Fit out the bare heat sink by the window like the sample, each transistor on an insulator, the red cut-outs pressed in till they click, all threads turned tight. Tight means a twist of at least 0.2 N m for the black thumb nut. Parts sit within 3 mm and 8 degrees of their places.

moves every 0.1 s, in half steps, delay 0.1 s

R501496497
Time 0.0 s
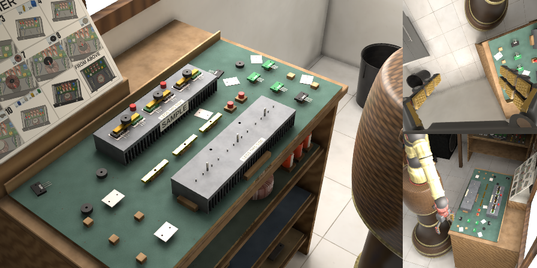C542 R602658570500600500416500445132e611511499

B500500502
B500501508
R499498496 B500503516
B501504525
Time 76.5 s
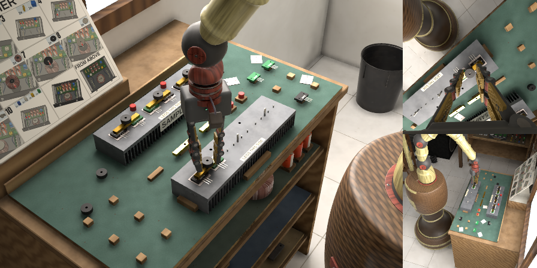C542 R496700451500600499415500447031e556548429

R504498499500382500500
R502496499501382502500
R502496499501382502500
R502496499498382501500
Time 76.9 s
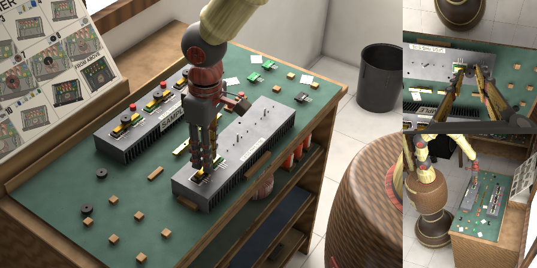C542 R496700451500600499472500404031e556548429

R504498499500382500500
R502498499500384500500
R502496499501382502500
R502496499499382503500
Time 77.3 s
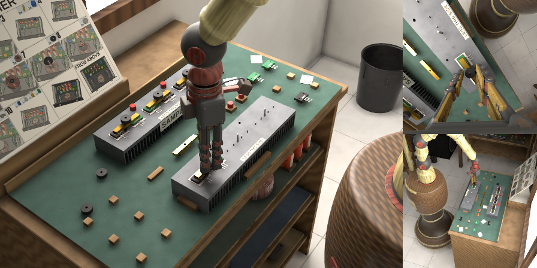C542 R496700451501600500551499414031e556548429

R504496499498382501500
R504498499500382500500
R501496497500382500500
R501496497501382502500
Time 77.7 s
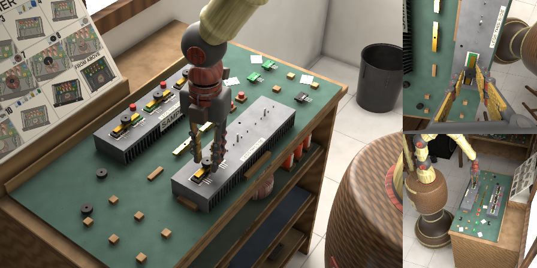C542 R496700451501600500598499480031e556548429

R502496499499382503500
R504498499498382501500
R502498499500384500500
R502496499500392500469
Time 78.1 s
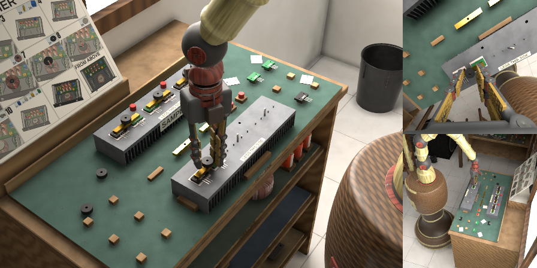C542 R496701451501600500582500558031e556548429

R502496499500432500500
R504496499500484500500
R504498499501546502500
R502496499501590502500
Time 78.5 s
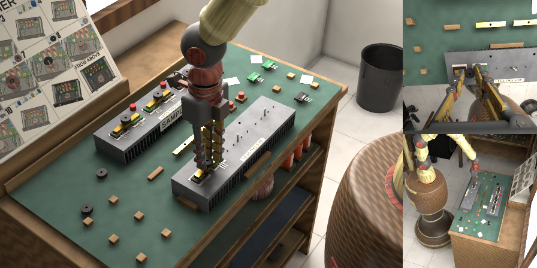C542 R496700451500600500576500565024e556548428

R502496499500612500500
R502496499499618498500
R502496499500618500500
R502496499502618499500
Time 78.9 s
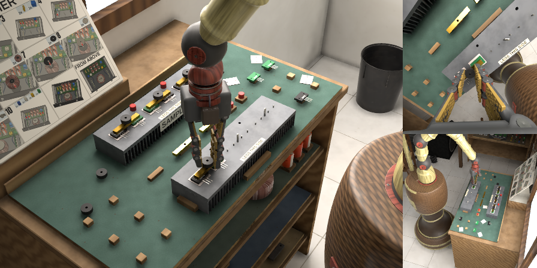C542 R496700451500600499600500499023e556548429

R502496499502616499500
R502496499500616500500
R502496499500618500500
R502496499499618498500
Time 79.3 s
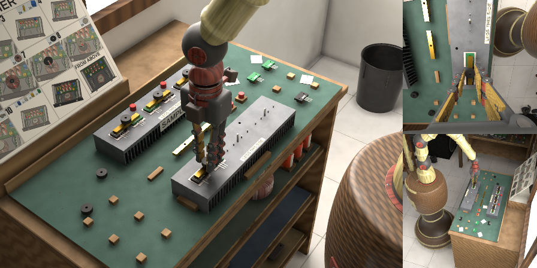C542 R496701451500600500568500426023e556548429

R502496499499618498500
R502496499500618500500
R502496499500618500500
R502496499500616500500
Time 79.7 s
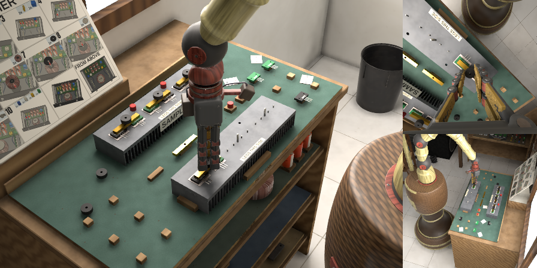C542 R496701451500600499482499402023e556548429

R502496499502616499500
R502496499502618499500
R502496499502618499500
R502496499500616500500
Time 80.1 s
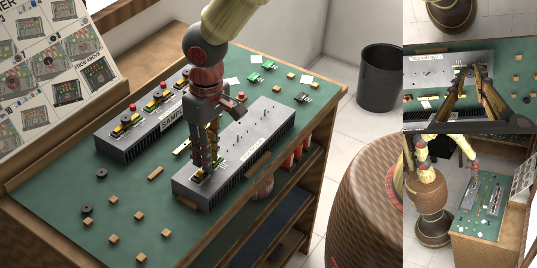C542 R496701451500600499422500438023e556548429

R502496499502616499500
R502496499501618497500
R502496499501618497500
R502496499500618500500
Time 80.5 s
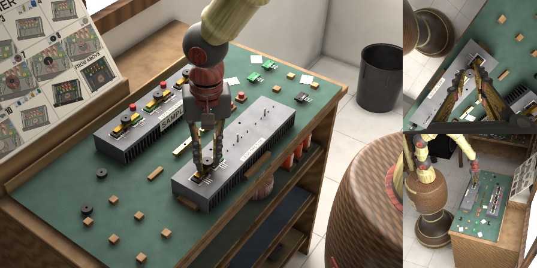C542 R496701451500600499403500525023e556548429

R502496499502616499500
R502496499502616499500
R502496499502618499500
R502496499500618500510
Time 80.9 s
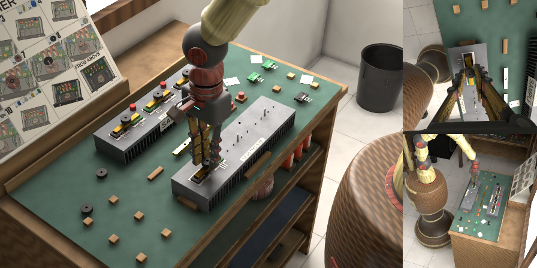C542 R496701451500600500443500582023e556548429

R502496499500618500508
R502496499500610500500
R502496499500572500500
hold
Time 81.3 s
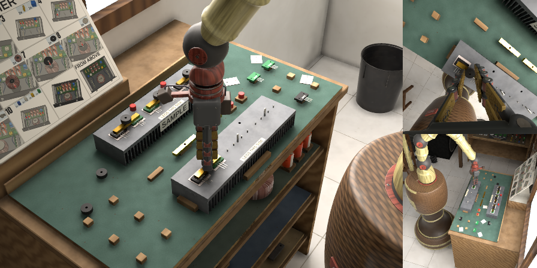C542 R496701451500600499511501599028e556548429

hold
hold
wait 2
R502498499500456500500
R502498499500412500500
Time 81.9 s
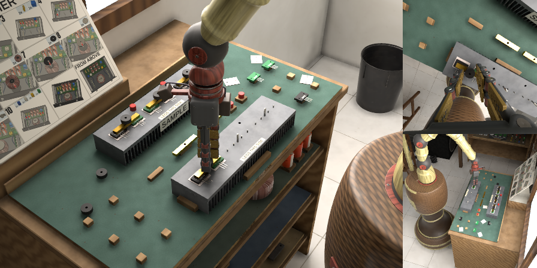C542 R496701451500600499511501599031e556548429

R504496499500386500500
R504496499500384500500
R504496499500384500500
R502498499498386501500
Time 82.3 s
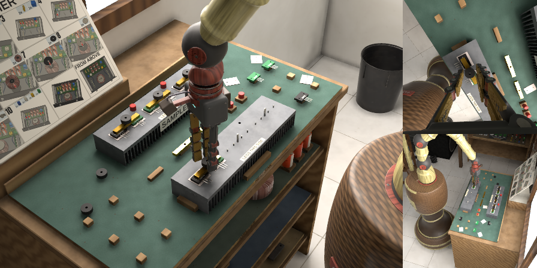C542 R496701451500600500438501578031e556548429

R502498499498386501500
R502496499499384503500
R504496499501384502500
R504496499501384502500
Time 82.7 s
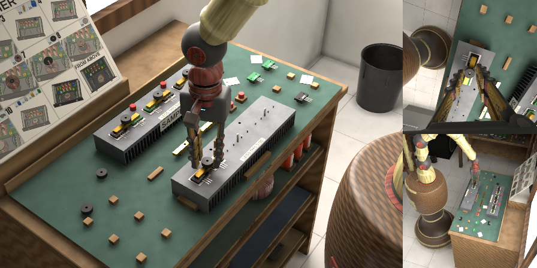C542 R496701451500600499400500499031e556548429

R504498499500384500500
R502496499500386500500
R502496499500386500500
R502496499498384501500
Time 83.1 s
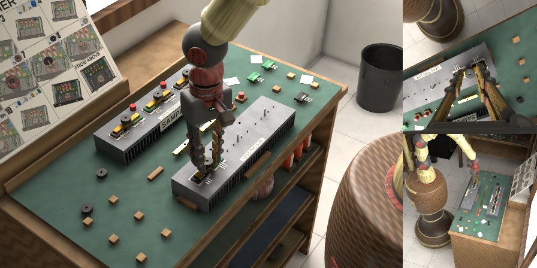C542 R496701451500600500431500427031e556548429

R502498499498384501500
R502498499498384501500
R502496499501386502500
R502496499501386502500
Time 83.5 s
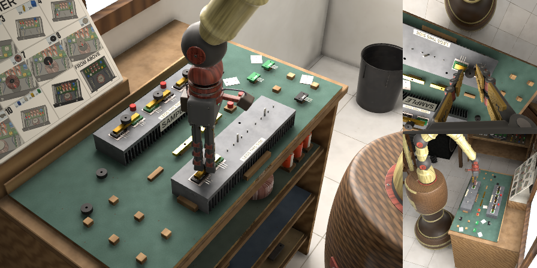C542 R496701451501600499495499400031e556548429

R502496499501384502500
R502498499500384500500
R502496499500384500500
R504496499500386500500
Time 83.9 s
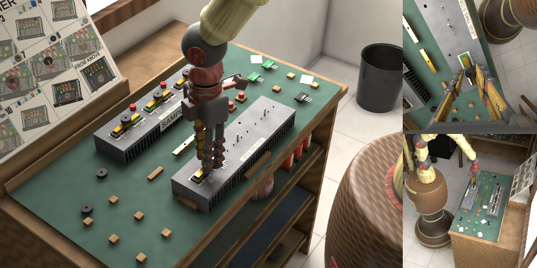C542 R496701451501600500576499435031e556549429

R503496497498386501500
R503498497498384501500
R502498499499384503500
R502496499501384502500
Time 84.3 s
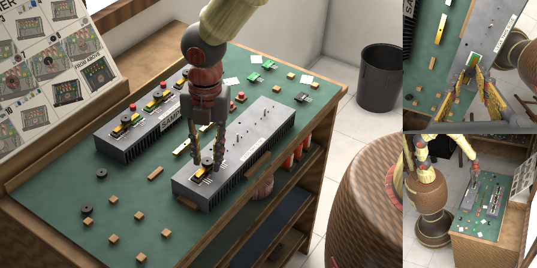C542 R496701451501600499600499510031e556549429

R502496499501386502500
R502496499500392500469
R502498499498434501500
R502496499500486500500
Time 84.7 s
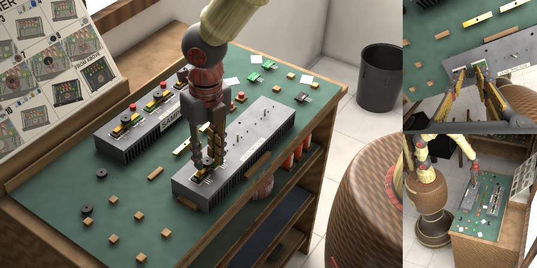C542 R496701451501600500571500571031e556548429

R504496499500546500500
R504496499500588500500
R501498497500612500500
R502496499502616499500
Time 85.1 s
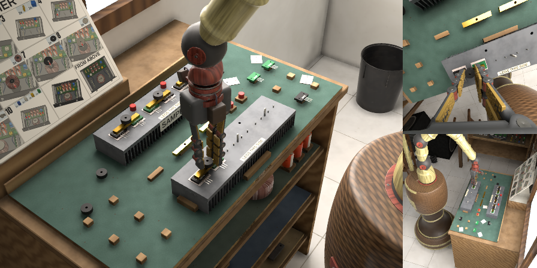C542 R496701451500600499593500538023e556548429

R502496499502616499500
R502496499502616499500
R502496499500616500500
R502496499500616500500
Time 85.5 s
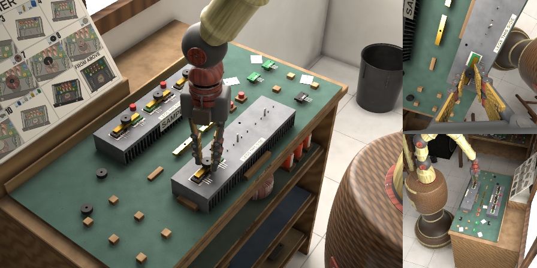C542 R496701451501600500591499459023e556548429

R502496499500616500500
R502496499500616500500
R502496499499616498500
R502496499499616498500
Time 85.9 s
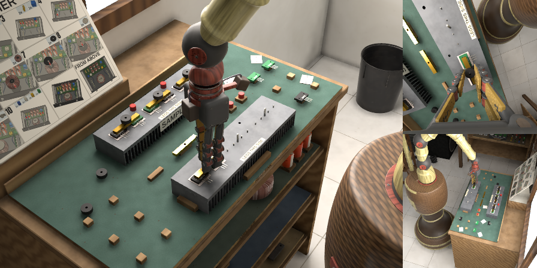C542 R496701451500600499533499406023e556548429

R502496499500616500500
R502496499500616500500
R502496499502616499500
R502496499502616499500
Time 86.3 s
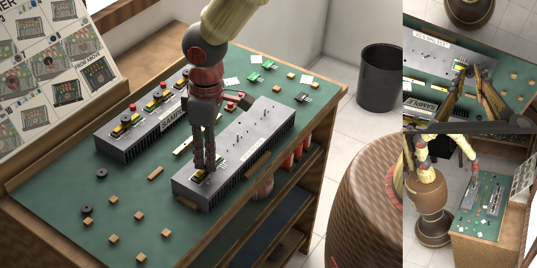C542 R496701451501600499445499416023e556548429

R502496499502616499500
R502498499502616499500
R502498499502614499500
R502496499502616499500
